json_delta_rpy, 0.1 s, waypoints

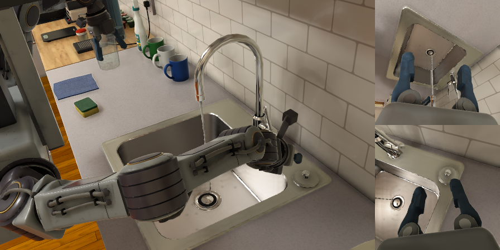R 586 -236 1039, 66 37 -66, 55 -83 9, 40. L 339 294 1206, 13 -9 -99, 96 27 10, 72. Base. Camera 143 -767 1599, 30 78 -55, 90 -43 -12

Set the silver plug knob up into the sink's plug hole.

{"right": {"position": {"x": 49.2, "y": -1.3, "z": -55.1}, "rotation": {"roll": 6.3, "pitch": -0.6, "yaw": -10.8}}, "left": {"position": {"x": 0.2, "y": 0.2, "z": 0.1}}, "base": {"forward": 0.0, "left": -0.1, "turn_left": 0.0}}
